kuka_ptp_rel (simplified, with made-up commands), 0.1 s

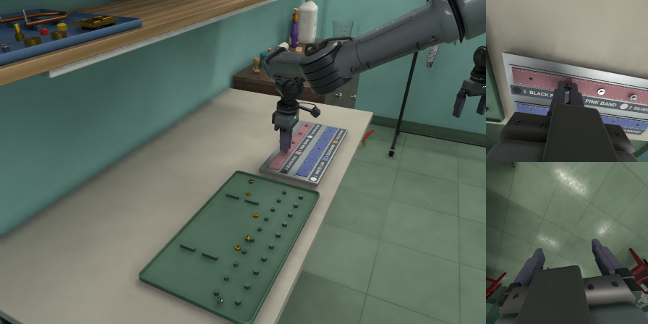R joints 17 1 3 84 -1 -101 -2, 527 -268 76, 0 0 -100, 0 -100 0, 94. L joints 40 48 -44 60 -77 -29 136, 495 461 45, 0 0 -100, 77 -64 0, 12. Torso joints 510. Base. Camera -502 835 627, 83 -19 -52, -23 -97 -1

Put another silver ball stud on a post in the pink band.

L: PTP_REL {A1 -0.16, A2 -0.24, A3 -0.12, A4 -0.25, A5 0.43, A6 -0.05, A7 -0.20}
L: GRIP(8.0)
